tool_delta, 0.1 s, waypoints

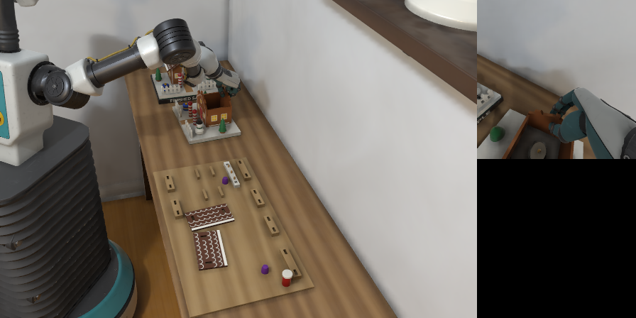R -19 844 1514, -8 96 26, 95 -1 32, 9, tips 14 35 124, 23 59 125, 6 59 125, -10 43 56, -22 42 51. Base. Camera 955, 2 60 80, 100 -3 0

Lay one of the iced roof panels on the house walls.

R500500499499500499504t501497500i500502500m500501500r500499503l501497504 B500500500
